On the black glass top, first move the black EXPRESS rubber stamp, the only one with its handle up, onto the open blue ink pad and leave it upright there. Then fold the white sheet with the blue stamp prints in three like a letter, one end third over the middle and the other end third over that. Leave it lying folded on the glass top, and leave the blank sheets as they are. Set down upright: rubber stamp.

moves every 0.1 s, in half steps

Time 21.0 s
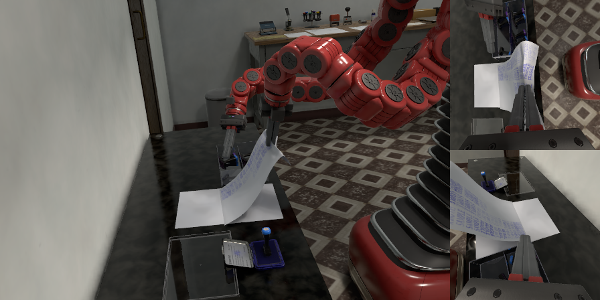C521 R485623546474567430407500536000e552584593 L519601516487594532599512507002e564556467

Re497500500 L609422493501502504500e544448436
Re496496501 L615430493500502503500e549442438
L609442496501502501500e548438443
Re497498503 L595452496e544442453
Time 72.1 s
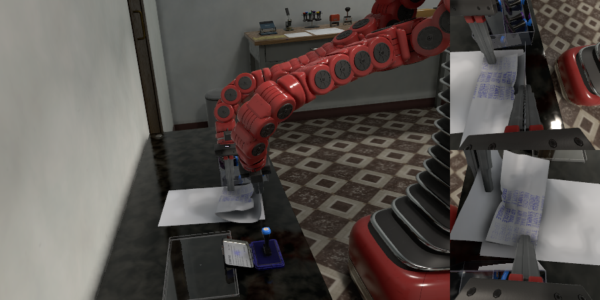C521 R487646533500588453400501501000e534568571 L508637512510586551599490498002e543554490

R516506499 L500500500
R520506498500496500500 L500502500500498500500
R526504498 L503504500500498497500
R533504497500494500500 L504504502500498494500
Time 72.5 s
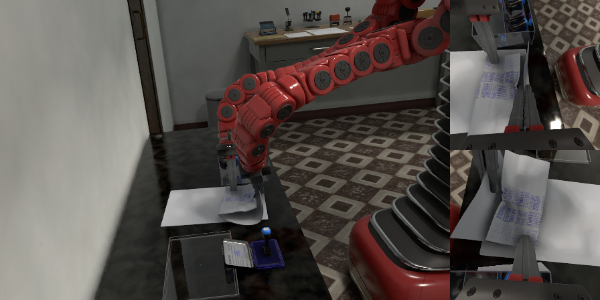C521 R490646533500588453400500499000e537572571 L508637512510585551599489499002e543554490

R537504495501494499500 L506504500500498494500
R538504494501492499500 L507504502500496494500
R541504494 L506504500499496493500
R538504494499494499500 L507502499500496492500
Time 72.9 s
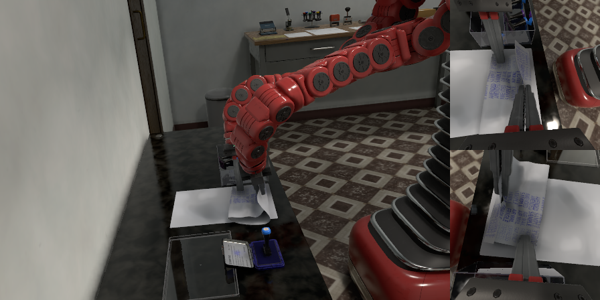C521 R495646532502588453400500496000e542577573 L509638512512585551599486501002e542555490

R534504495499494499500 L504502499
R530504497 L504502499500498494500
R526504498501494499500 L503502500502498496500
R520504498 L501502499
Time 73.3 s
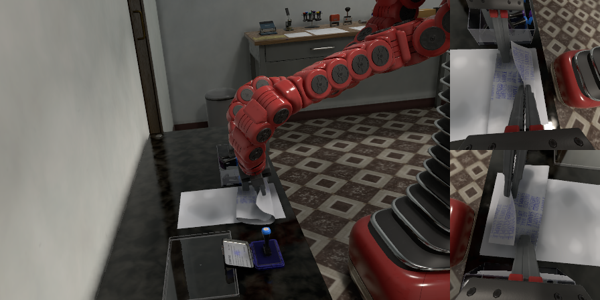C521 R499646532503588453400500493000e545580574 L510639511514585551598482502002e541556489

R513504499
hold
L500498500499500499500
hold
